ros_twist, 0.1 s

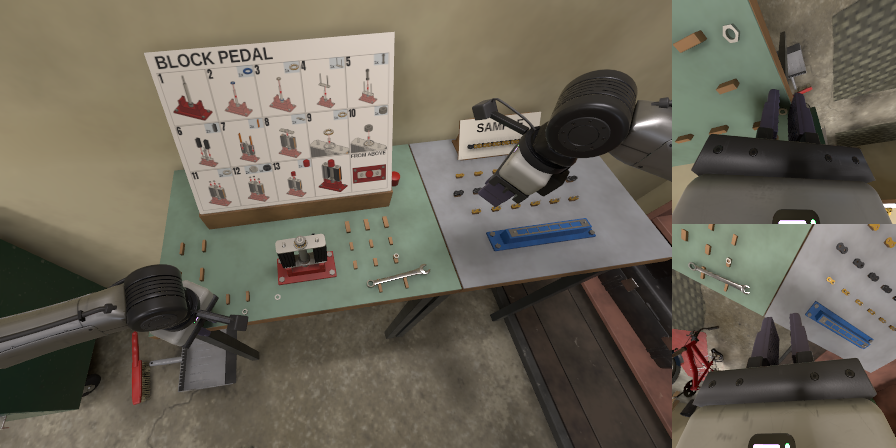R 481 -317 203, 13 12 -98, 66 -75 0, 17. L 382 227 12, 0 0 -100, -87 50 0, 15. Base. Head -8 60. Camera 226 -10 605, 49 -7 -87, -14 -99 0

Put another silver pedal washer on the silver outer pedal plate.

right_twist: {linear: {x: 0.000, y: 0.000, z: 0.000}, angular: {x: 0.00, y: 0.00, z: 0.00}}
right_gripper: {position: 0.017}
left_twist: {linear: {x: -0.004, y: 0.002, z: 0.000}, angular: {x: 0.00, y: 0.00, z: 0.00}}
left_gripper: {position: 0.014}
cmd_vel: {linear: {x: 0.000, y: 0.000}, angular: {z: 0.00}}
head: {pan: 0.00, tilt: 0.00}
